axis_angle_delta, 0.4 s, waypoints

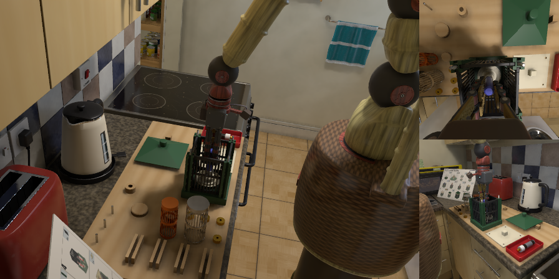R 458 146 1048, 1 0 -100, 26 -96 0, 19. Camera 115 1074 1738, 30 -79 -54, -90 -42 11

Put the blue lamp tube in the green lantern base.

position: 0.0 0.0 -0.4; gripper: 1.0
